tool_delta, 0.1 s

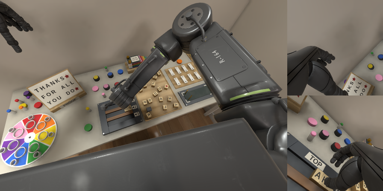R -121 520 268, 0 100 0, -35 0 94, 31, tips 12 17 104, 20 61 105, 6 61 105, -8 34 49, -18 34 45. L -345 197 297, 0 100 0, 22 0 -98, 81, tips 13 10 103, 18 -89 104, 3 -90 105, -11 -90 102, -24 -88 86. Base. Head -13 61. Camera 591, 0 88 48, 100 0 0

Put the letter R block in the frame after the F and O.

R460534490500500493501t500500500i500500500m500500500r500499504l500500502 L501500500500500500500 B500500500
